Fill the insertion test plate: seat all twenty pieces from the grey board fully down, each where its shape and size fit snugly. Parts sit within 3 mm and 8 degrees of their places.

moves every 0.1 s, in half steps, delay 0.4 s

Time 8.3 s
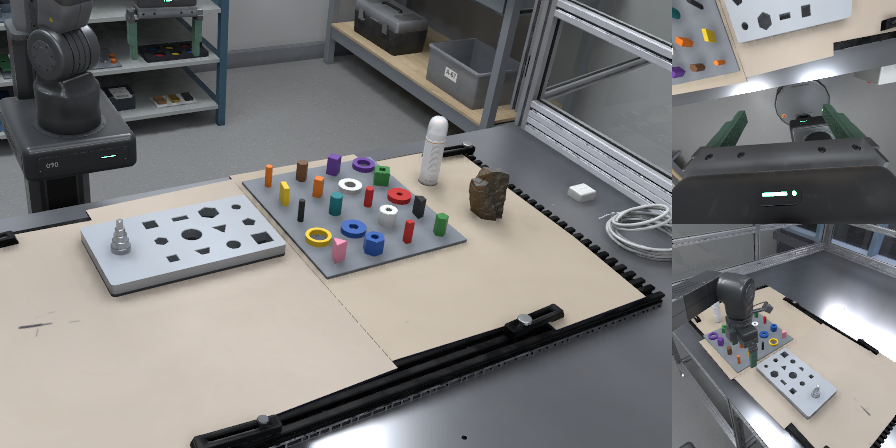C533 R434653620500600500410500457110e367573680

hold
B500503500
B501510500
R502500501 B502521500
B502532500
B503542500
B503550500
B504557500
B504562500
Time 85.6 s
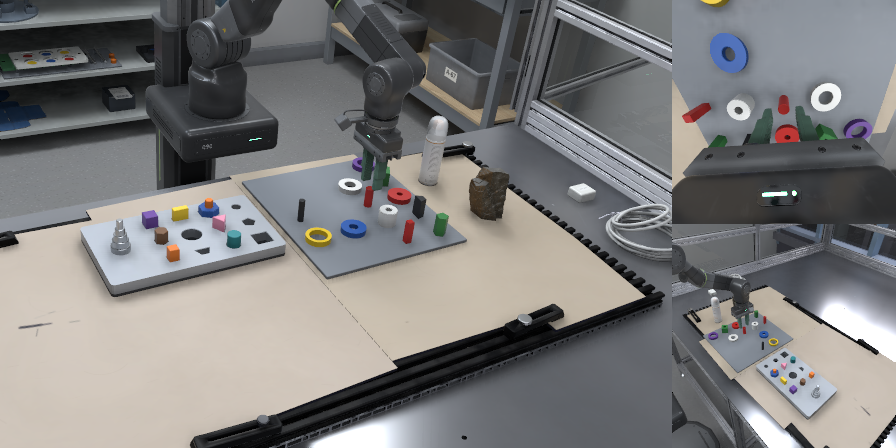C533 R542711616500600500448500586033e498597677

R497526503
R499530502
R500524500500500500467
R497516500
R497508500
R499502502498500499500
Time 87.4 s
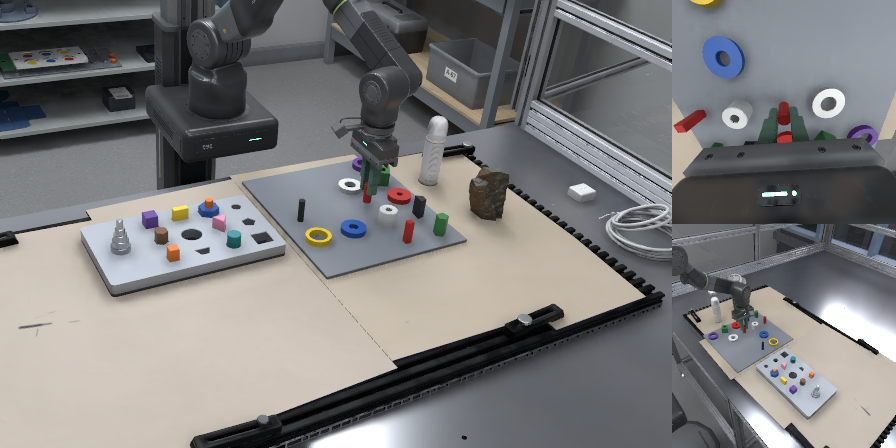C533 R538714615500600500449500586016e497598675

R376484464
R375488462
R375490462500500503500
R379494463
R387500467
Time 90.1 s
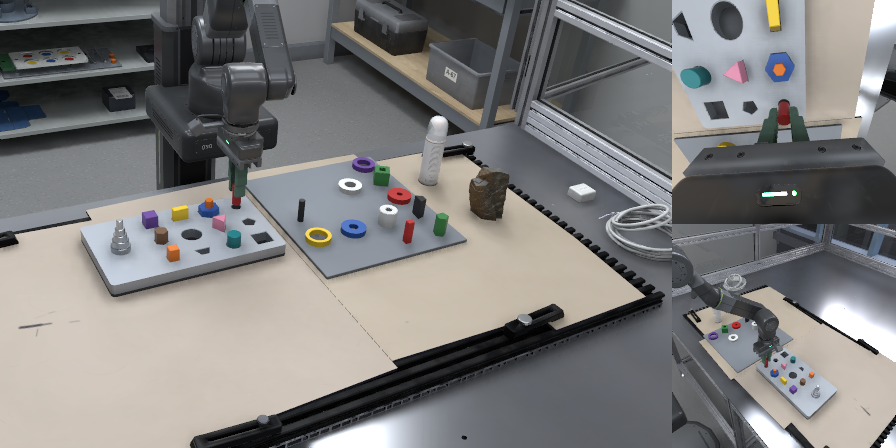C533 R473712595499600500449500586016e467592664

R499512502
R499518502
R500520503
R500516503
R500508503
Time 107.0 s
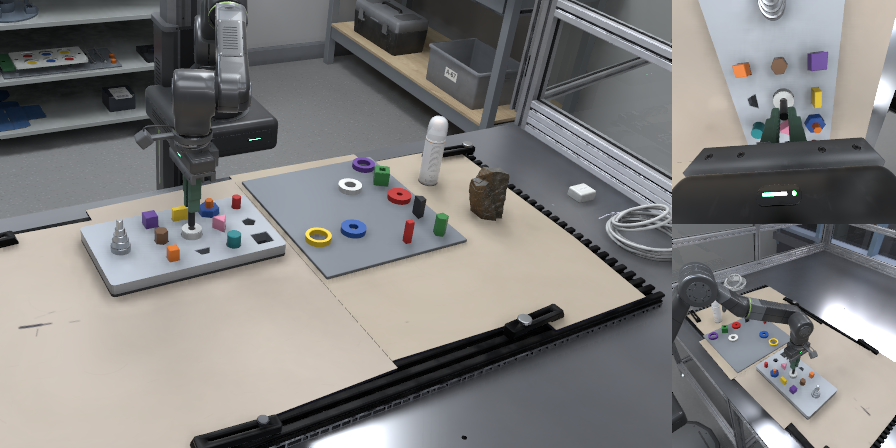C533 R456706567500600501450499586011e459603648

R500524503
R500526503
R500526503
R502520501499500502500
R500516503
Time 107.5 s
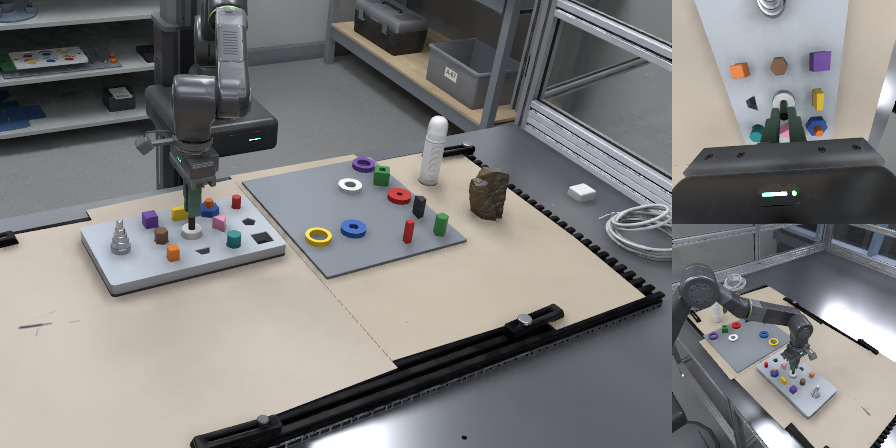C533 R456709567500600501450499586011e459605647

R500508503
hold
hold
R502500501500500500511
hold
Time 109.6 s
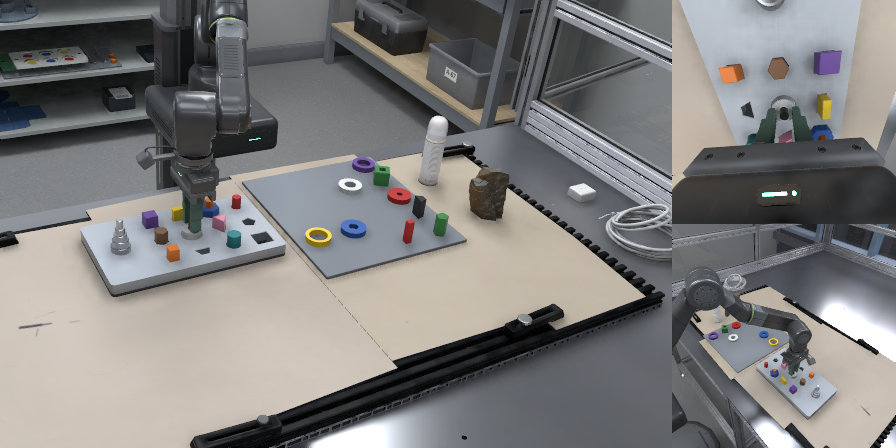C533 R456714567499600501450499586022e459606645

R595482580500470500500
R605486586500468500500
R605490589500466500500
R605494586500466500500
R605496586500466497500
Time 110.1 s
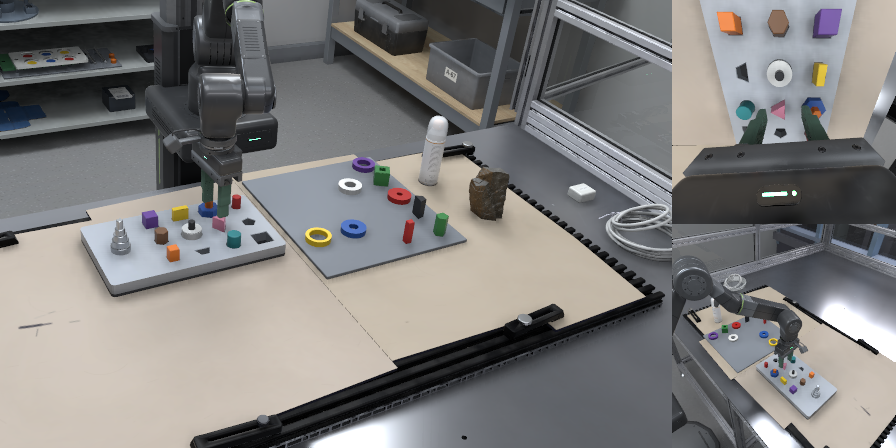C533 R471708579499600501436499577049e466598656

R604496588501468498500
R604498588501468498500
R607500588501466498500
R607500588500466497500
R605502586498466499500
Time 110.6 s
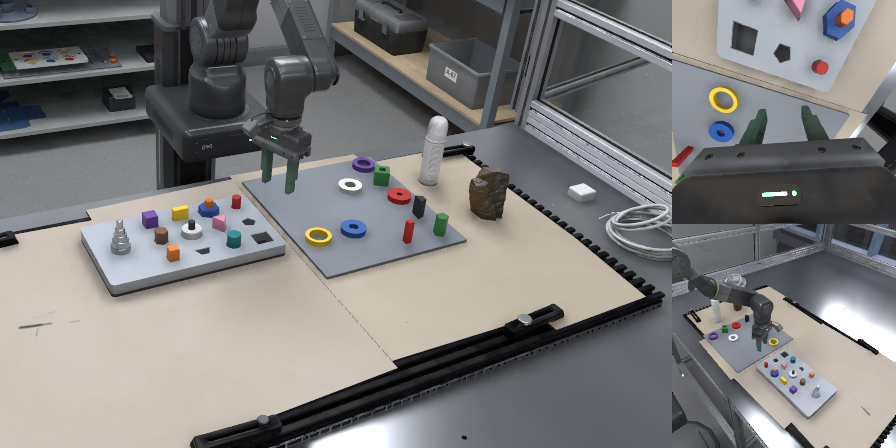C533 R499707602499600500416499553049e477591671

R604506588500468500500
R602508586501468498500
R599510581501468498500
R585512569501472498500
R567514557501478498500
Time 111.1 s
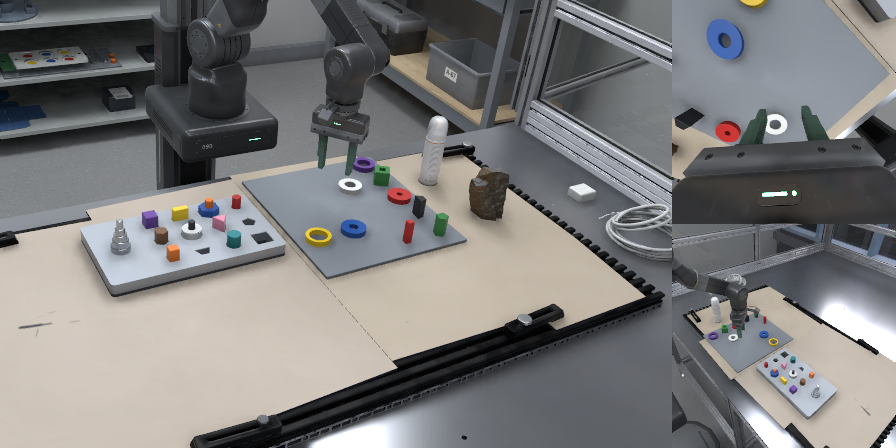C533 R528708625499600499403499525049e488589684

R544514537500486497500
R524514521501492498500
R508508509
R500502503
hold
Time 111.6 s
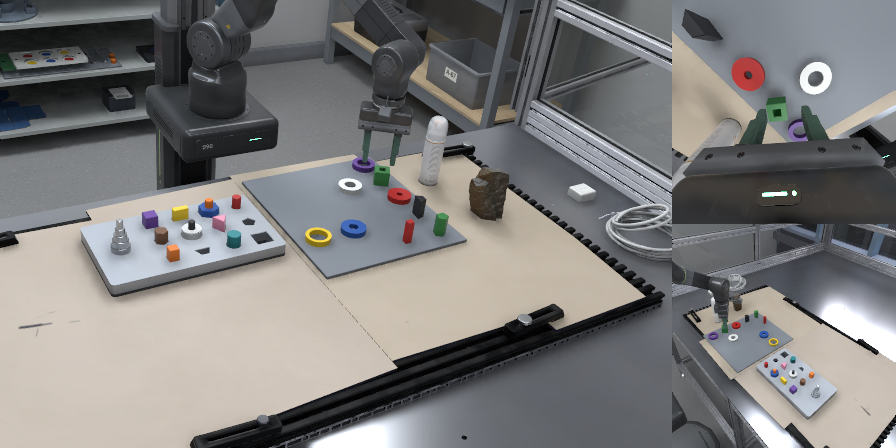C533 R548711642500600499400500502049e499591691

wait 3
R496498499
hold
hold
R496498502
hold
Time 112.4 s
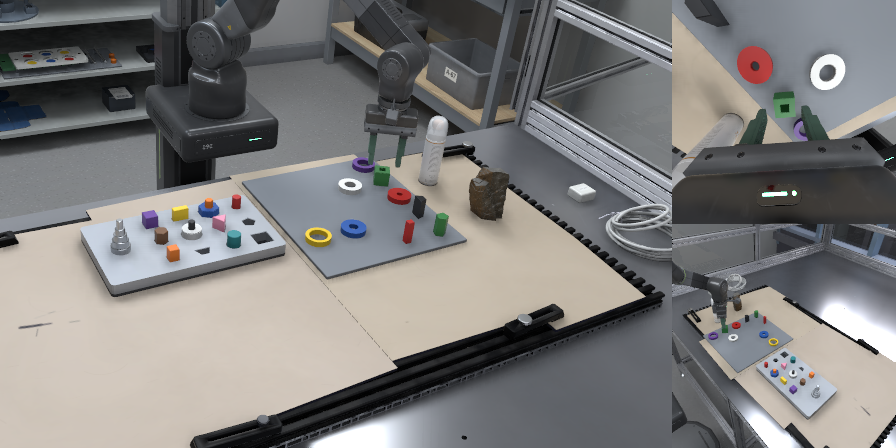C533 R550713643500600500400500501049e500592691

R497500500
R497510500498500499500
R499518502
R499522502
R499520502500500500460
R497514500500500500460
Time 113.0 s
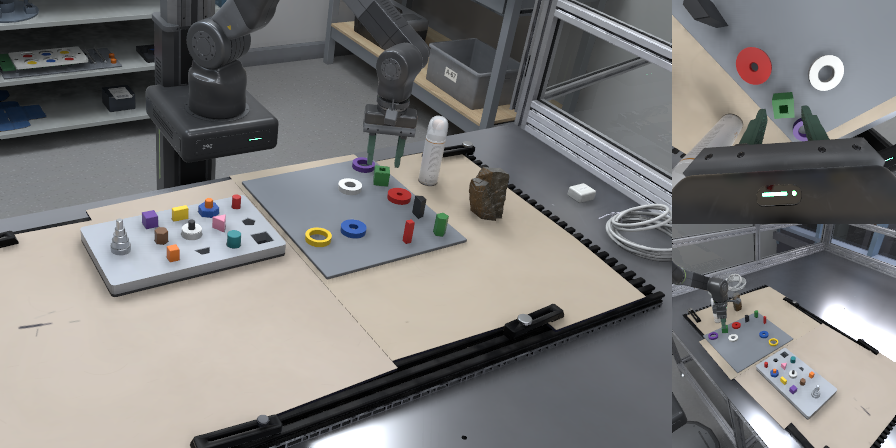C533 R549713642500600500400500501049e500592690

R497506500500500500460
hold
R499498502500500500465
hold
hold
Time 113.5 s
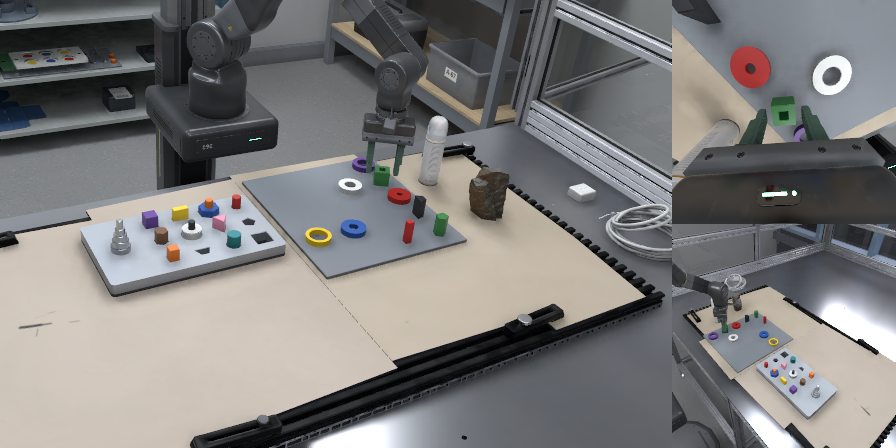C533 R549718642500600500400500501034e502594689

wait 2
R496488499
R492476494
R475468474498494499500
R458468451500488500500
R437472426500484500500
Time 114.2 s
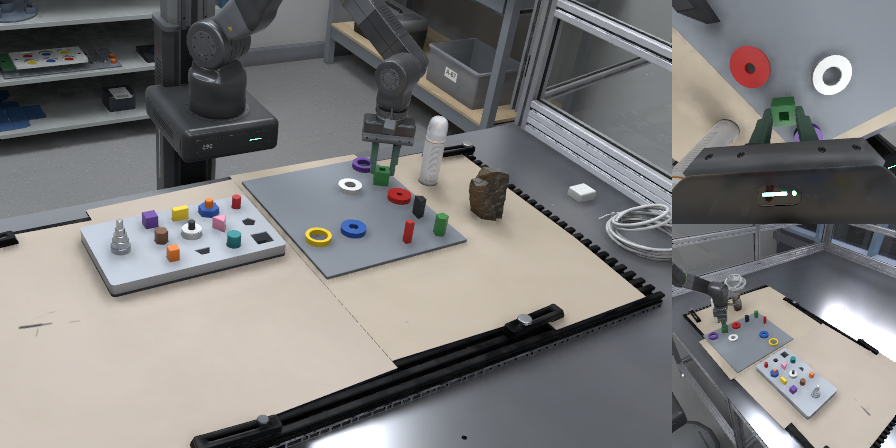C533 R549718642500600500400500501032e502594689

R426476411500482500500
R417480406500480500500
R418482405500478500500
R418486405500478500500
R419488403497478500500
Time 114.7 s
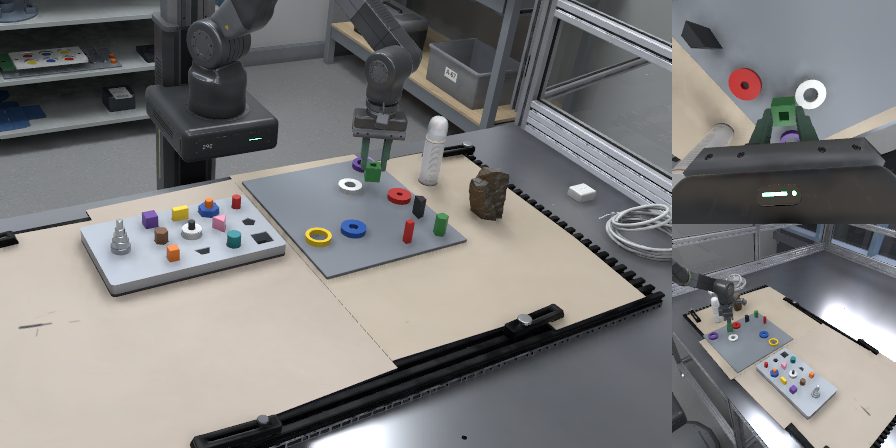C533 R539711630500600500400500492032e494592684

R417490403497478500500
R417492403499478502500
R418494405500480500500
R421496404500480500500
R423500409499480502500
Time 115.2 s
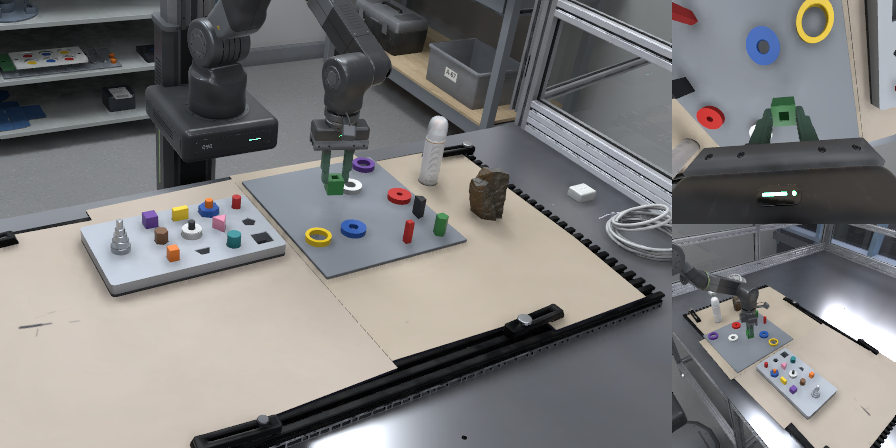C533 R518707604501600500404501472032e485594670

R429504417499480502500
R442510433500484500500
R456514450500490500500
R476516472497494500500
R492516491
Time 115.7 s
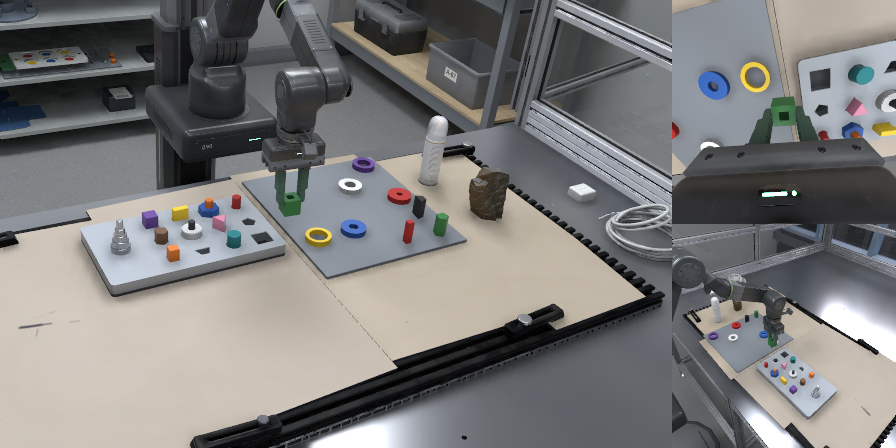C533 R497707579501600501411501454032e477602655

R499510502
R500504503
hold
hold
hold
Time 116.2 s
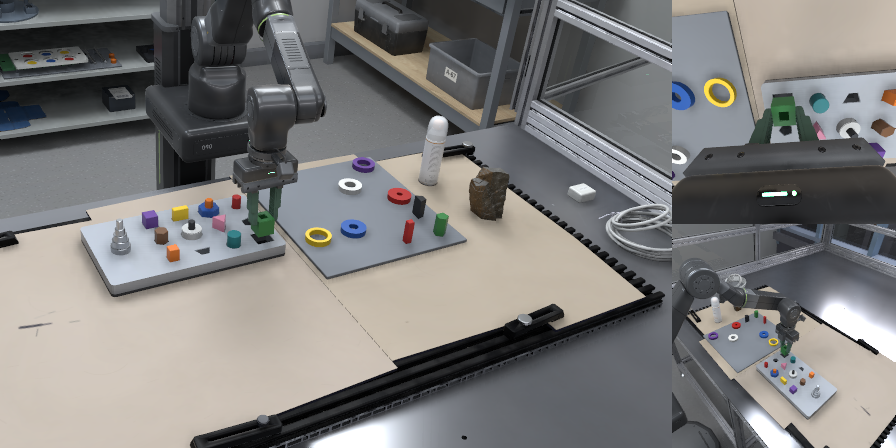C533 R489711569501600500415501448032e475606649

hold
R503498503
hold
hold
R500498503
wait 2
R500504503
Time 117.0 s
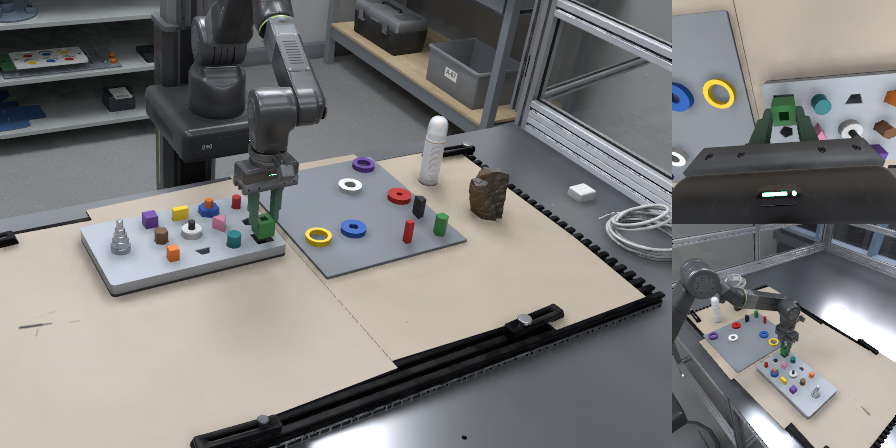C533 R489711569501600500415501448032e475607649

R500508503502500501500
R500510503
R499508502
R499506502
R499506502
R500512503
R500518503
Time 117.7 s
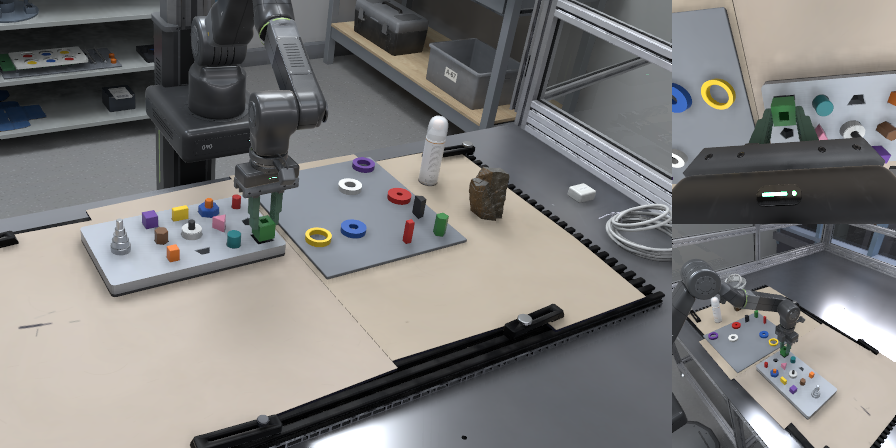C533 R489713569500600501415501448032e476608648

R500518503
R500516503
R500510503
hold
hold
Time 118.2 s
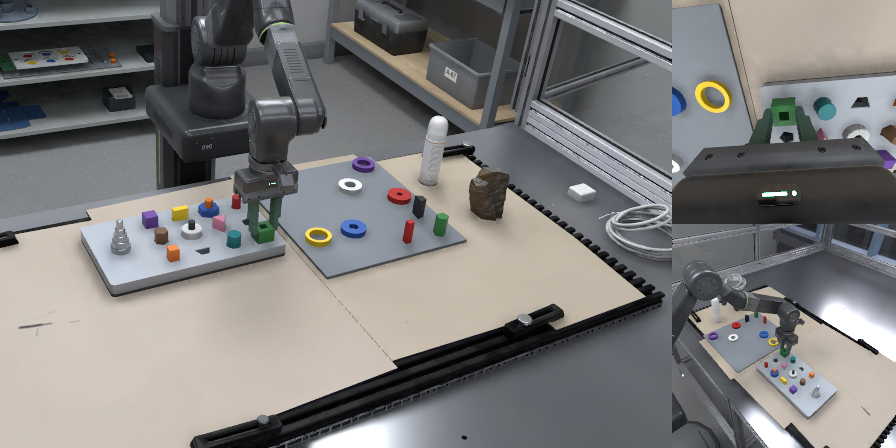C533 R489717569500600501415500448032e476609647

R500498503500500500510
hold
hold
hold
hold
hold
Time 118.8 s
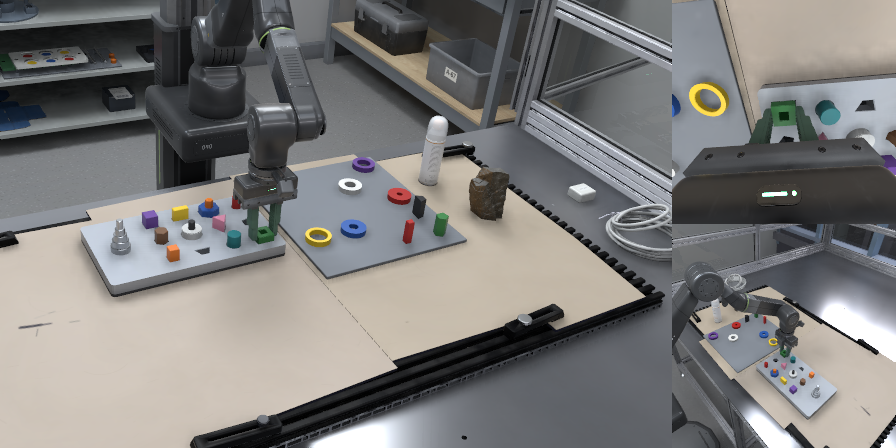C533 R489719569500600501415500448032e476610646

R502486501
R506472502500500500487
R532464509
R562466516
R594468522
R614470526
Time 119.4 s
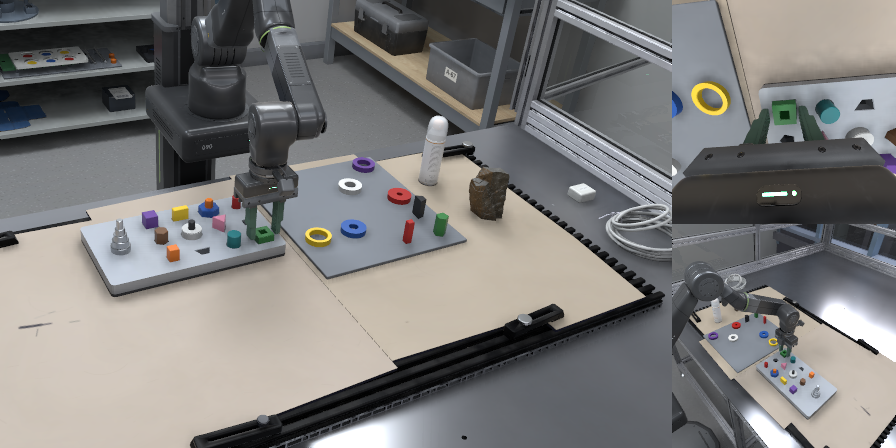C533 R490716570500600501415501448042e476609647

R626476528498502499500
R627482529
R627486529
R625488529
R623492528
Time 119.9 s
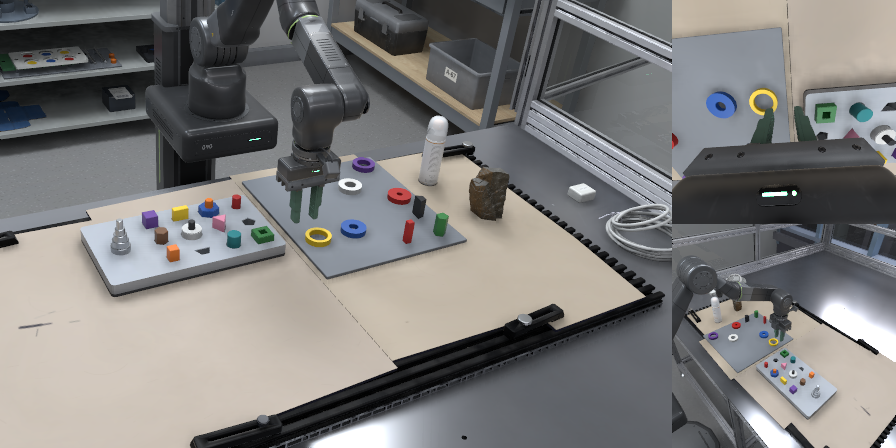C533 R515708575500600500414500448029e487608653

R619498527500502500500
R601504523
R578508519
R548512512
R526514506
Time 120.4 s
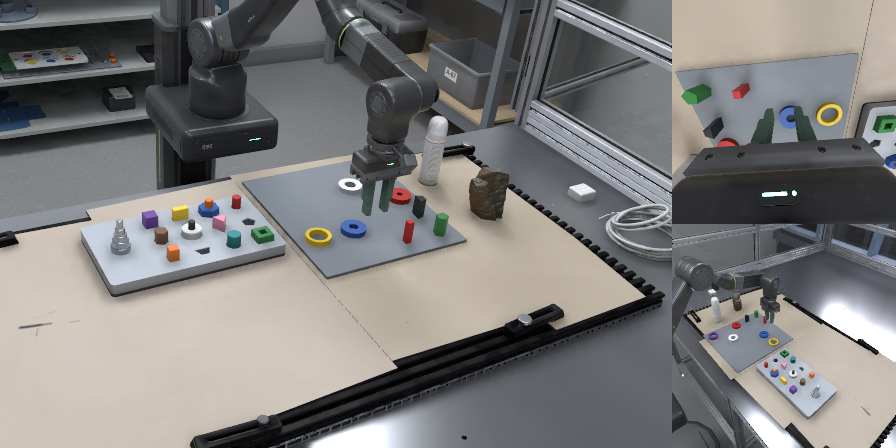C533 R548706582500600500414500449029e504616657

R509508502
R502502501
hold
hold
hold
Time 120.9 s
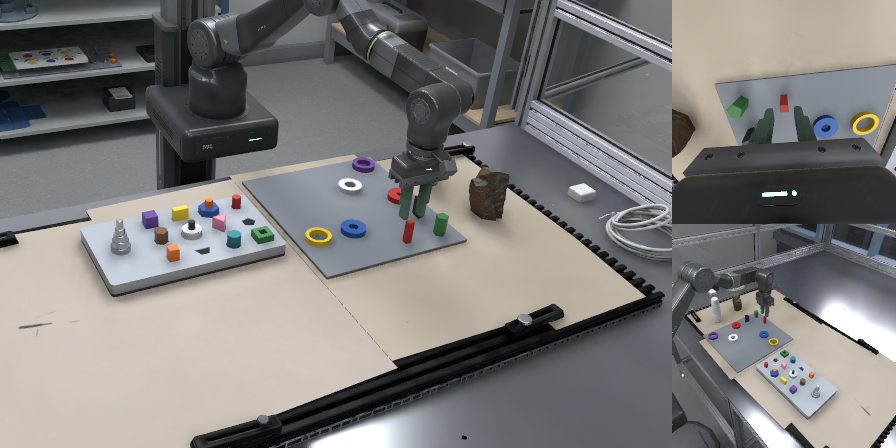C533 R561709585500600500414500449029e511623658

hold
R494498500
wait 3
R499508502
R499520502498500499500
R499524502
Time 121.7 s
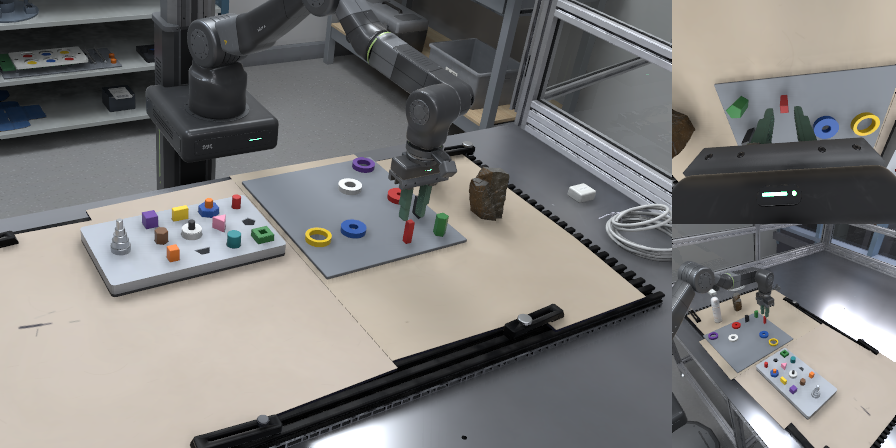C533 R561709584500600500414500449029e511623658

R499518502500500500471
R497512500
R497506500
hold
R499498502
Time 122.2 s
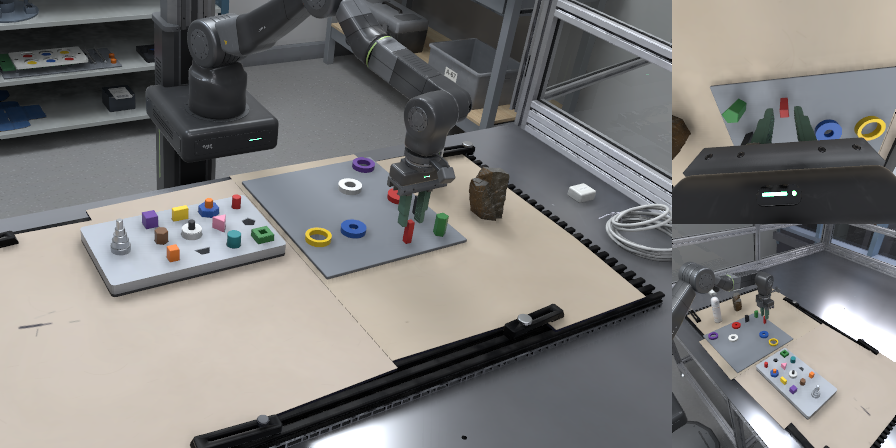C533 R561714585500600500414500449029e511624657

hold
hold
hold
hold
R497486500
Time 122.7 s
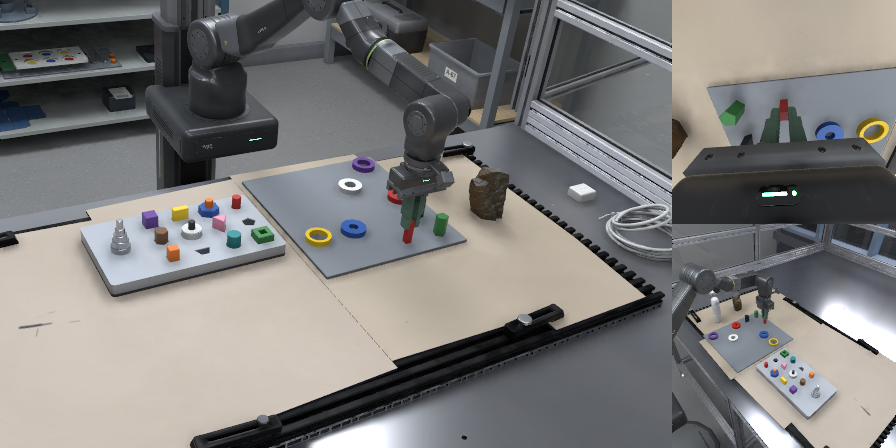C533 R561715585500600500414500449012e512624657

R488472498
R457462492
R424460485
R395462479
R379468476
R372474475500498500500
R369476476
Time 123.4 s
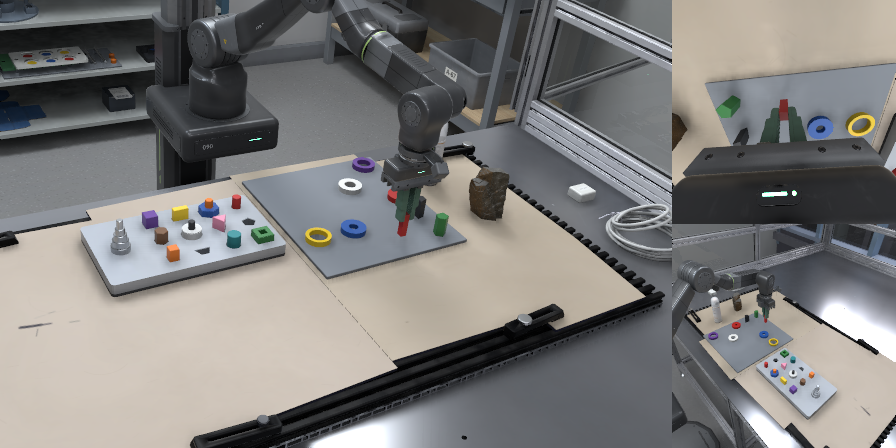C533 R553708583500600500414500449012e506618657

R369480476
R370484474
R374490475
R383494477500498500500
R401502481
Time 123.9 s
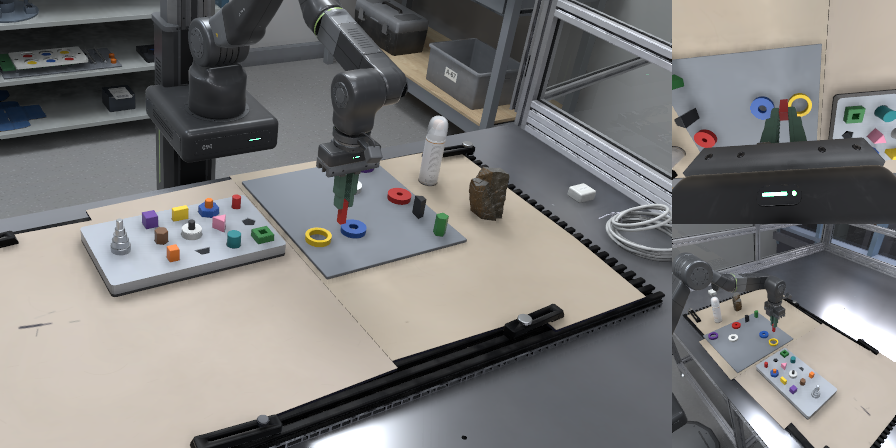C533 R519701576501600500414501448012e488606656

R425510486
R457516492
R483518499
R496512502
R500504503
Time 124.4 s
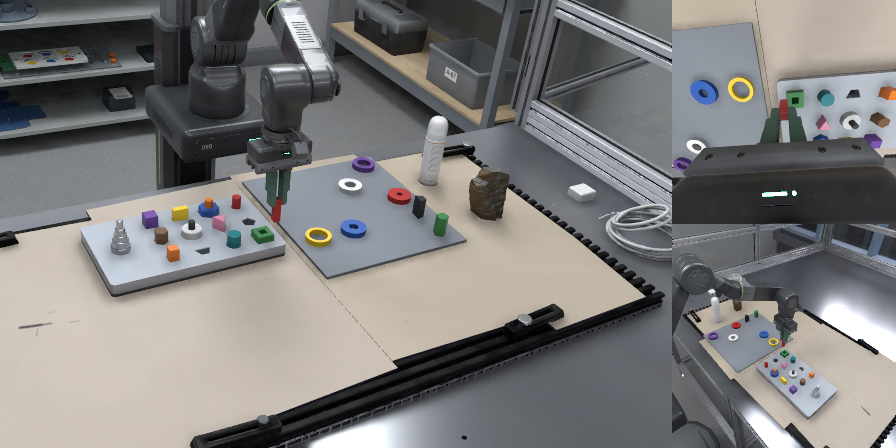C533 R491701570501600500415501448012e475603653

hold
hold
hold
hold
R503498503
hold
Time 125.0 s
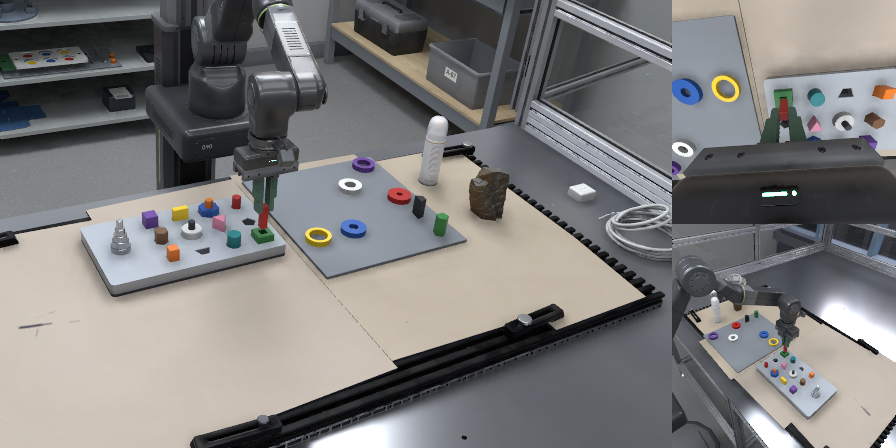C533 R489704570501600500415501448012e474604651

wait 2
R500506503
R500512503
R500512503
R499508502
R499506502
R499506502
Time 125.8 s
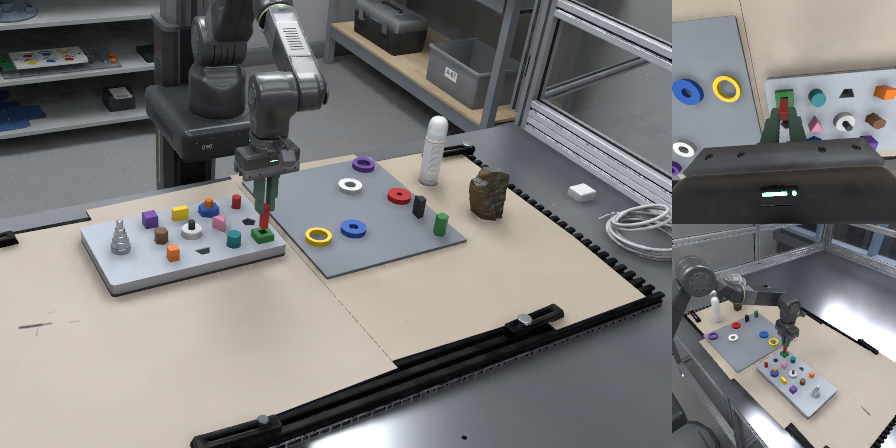C533 R489705570501600500415501448012e474604651

R500514503
R500522503
R500526503
R500526503
R500522503
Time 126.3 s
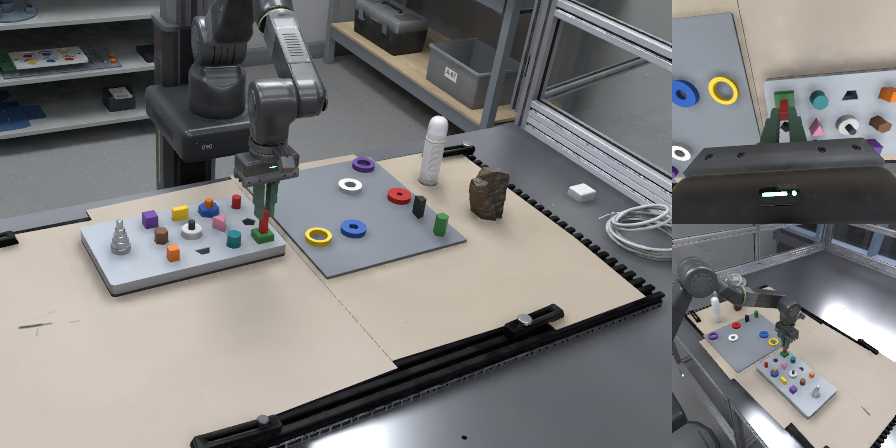C533 R489708570501600500415501448012e475605650

R500516503
R500508503
hold
hold
R502500501501500498510
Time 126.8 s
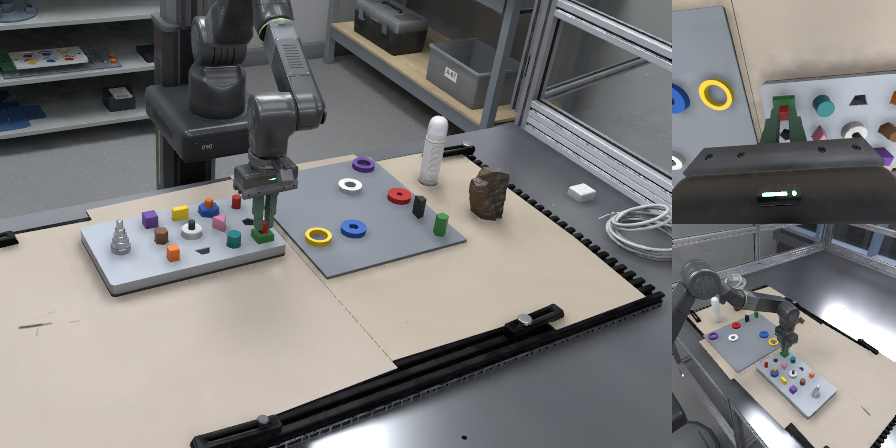C533 R489715570501600500415501448012e476608648

hold
R500500503500500500500
hold
R499498502
hold
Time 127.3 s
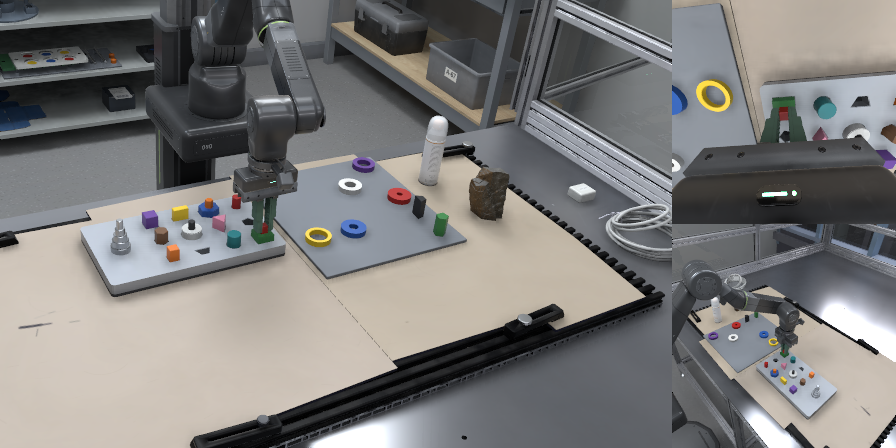C533 R489715570501600501415501448012e475608648

hold
hold
R500484503
R505470504500500500510
R524466515
R552470528500502500500
